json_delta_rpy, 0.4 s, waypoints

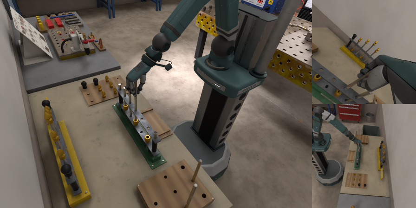R 563 -8 265, 7 1 -100, 100 -7 7, 2, tips 14 36 125, 25 54 126, 6 52 126. Base. Camera 881 586 837, -43 -59 -69, -83 55 5

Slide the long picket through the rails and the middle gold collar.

{"arm": {"position": {"x": 1.4, "y": 0.0, "z": -22.7}, "rotation": {"roll": 0.0, "pitch": 0.5, "yaw": 0.0}, "grip": 0.01, "thumb": {"thumb_x": 0.2, "thumb_y": 7.4, "thumb_z": -2.1}, "index": {"index_x": -1.2, "index_y": -4.1, "index_z": -1.4}, "middle": {"middle_x": -0.2, "middle_y": -3.3, "middle_z": -1.5}}}
